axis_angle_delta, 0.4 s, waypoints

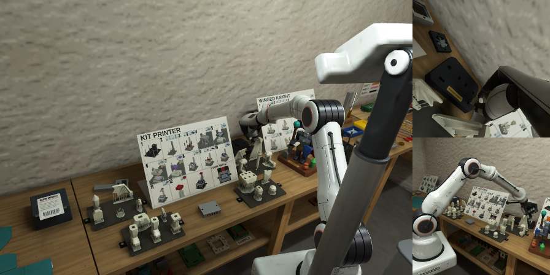R 855 -49 81, 24 -32 -92, 91 41 9, 3, tips 22 50 176, 22 86 178, 10 64 89, -14 61 80, -31 59 72. Base. Camera -382 518 853, 83 -22 -51, -22 -97 6

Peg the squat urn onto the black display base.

position: 0.0 0.1 -0.5; gripper: 0.0; thumb: 0.0 0.6 -0.1; index: 0.1 -0.7 -0.2; middle: 0.0 0.0 0.0; ring: 0.0 0.0 0.0; little: 0.1 0.0 0.0
base: 0.0 0.0 0.0
